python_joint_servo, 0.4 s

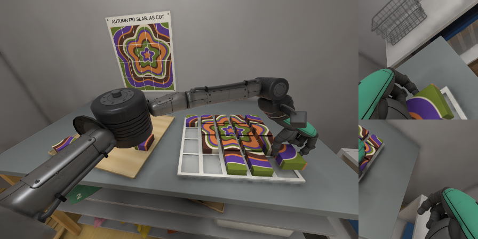R joints 152 91 -107 117 88 -87 27, 450 -380 226, 0 1 -100, 100 0 0, 40, tips 15 9 124, 15 84 125, 6 44 74, -9 40 66, -21 39 60. L joints 107 3 -91 66 106 -56 -19, 540 -177 80, 0 0 -100, -20 98 0, 34, tips 16 -14 124, 16 -79 125, 7 -45 63, -10 -43 56, -22 -41 51. Torso joints 185. Base. Head 18 21. Camera 178 29 392, 80 29 -53, 30 -95 -6
right.servo_j([2.653, 1.585, -1.870, 2.041, 1.541, -1.514, 0.464])
right.gripper.move(0.040)
right.move_thumb(0.015, 0.009, 0.124)
right.move_index(0.015, 0.084, 0.125)
right.move_middle(0.006, 0.044, 0.074)
right.move_ring(-0.009, 0.040, 0.066)
right.move_little(-0.021, 0.039, 0.060)
left.servo_j([1.862, 0.051, -1.586, 1.147, 1.857, -0.983, -0.332])
left.gripper.move(0.034)
left.move_thumb(0.016, -0.014, 0.124)
left.move_index(0.016, -0.079, 0.125)
left.move_middle(0.007, -0.045, 0.063)
left.move_ring(-0.010, -0.043, 0.056)
left.move_little(-0.022, -0.041, 0.051)
torso.move(0.185)
base.move(0.000, 0.000, 0.000)
head.move(0.314, 0.367)

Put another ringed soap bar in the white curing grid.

right.servo_j([2.653, 1.585, -1.870, 2.042, 1.541, -1.514, 0.464])
right.move_middle(0.006, 0.043, 0.074)
right.move_ring(-0.009, 0.040, 0.065)
left.servo_j([1.814, 0.052, -1.607, 1.156, 1.819, -0.941, -0.325])
left.gripper.move(0.019)
left.move_thumb(0.016, -0.028, 0.122)
left.move_index(0.016, -0.064, 0.123)
left.move_ring(-0.010, -0.043, 0.055)
left.move_little(-0.021, -0.041, 0.051)
